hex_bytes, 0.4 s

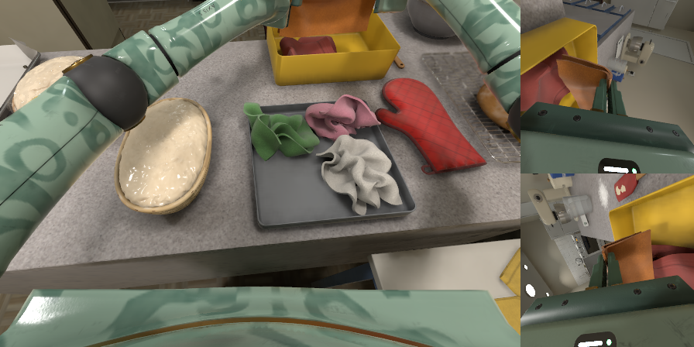R 275 235 648, -1 47 88, 1 88 -47, 5. L 68 236 619, 30 34 89, 11 -94 32, 5. Base. Head 0 60. Camera 418, 0 87 50, 100 0 0

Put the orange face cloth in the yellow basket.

7E67E58B781381780EF8D8588088A3800800800F9F800800800800800
